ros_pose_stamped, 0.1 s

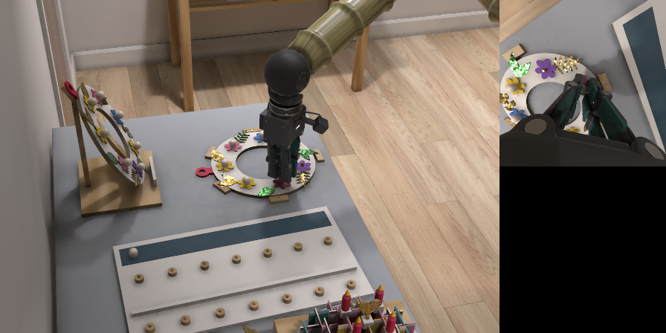R 663 -310 47, 0 -1 -100, 42 91 -1, 11. Camera 617 842 961, 8 -78 -62, -99 -11 1
pose: {position: {x: 0.6635, y: -0.3098, z: 0.0472}, orientation: {x: 0.213, y: 0.977, z: -0.003, w: 0.001}}
gripper: {position: 0.0110}

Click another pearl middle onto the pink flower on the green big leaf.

pose: {position: {x: 0.6637, y: -0.3096, z: 0.0428}, orientation: {x: 0.213, y: 0.977, z: -0.003, w: 0.001}}
gripper: {position: 0.0001}
